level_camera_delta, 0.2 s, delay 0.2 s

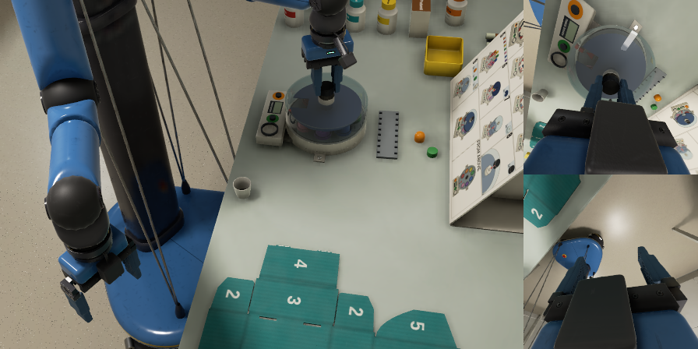R -297 969 624, 0 100 0, -66 0 -75, 94. L 83 995 1127, 0 100 0, 98 0 20, 30. Base. Camera 1113, -4 75 66, 100 5 0

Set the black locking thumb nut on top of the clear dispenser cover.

R500500500 L499505500500500500493 B500500500
